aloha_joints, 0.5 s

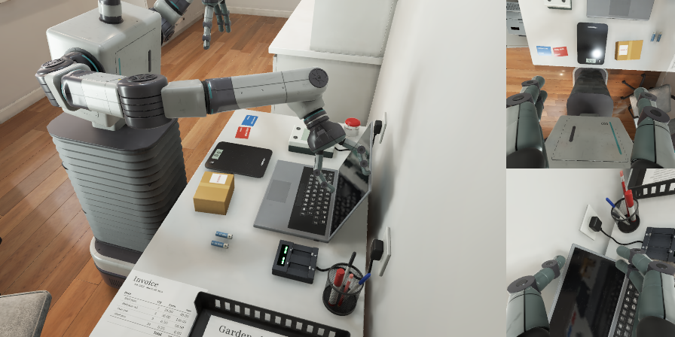R joints 112 24 -101 58 -126 75 29, 846 -262 997, 61 -46 -65, -79 -34 -50, 75, tips 0 -46 145, 12 45 146, -12 46 147. L joints 150 23 -103 91 -46 97 -24, 415 12 1216, 0 0 -100, 0 -100 0, 126, tips 0 75 145, 12 -74 147, -12 -74 147. Torso joints 189. Camera 796 -931 1545, -21 74 -64, 96 27 0
[2.613, 0.406, -1.791, 1.591, -0.806, 1.699, -0.424, 1.00, 0.000, 0.075, 0.145, 0.012, -0.074, 0.147, -0.012, -0.074, 0.147, 1.957, 0.420, -1.769, 1.019, -2.204, 1.302, 0.502, 0.59, 0.000, -0.046, 0.145, 0.012, 0.045, 0.146, -0.012, 0.046, 0.147, 0.189]

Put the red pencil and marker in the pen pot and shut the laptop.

[2.613, 0.406, -1.791, 1.591, -0.806, 1.699, -0.424, 1.00, 0.000, 0.075, 0.145, 0.012, -0.074, 0.147, -0.012, -0.074, 0.147, 1.898, 0.384, -1.595, 0.963, -2.037, 1.214, 0.584, 0.59, 0.000, -0.047, 0.146, 0.012, 0.045, 0.146, -0.012, 0.045, 0.146, 0.189]
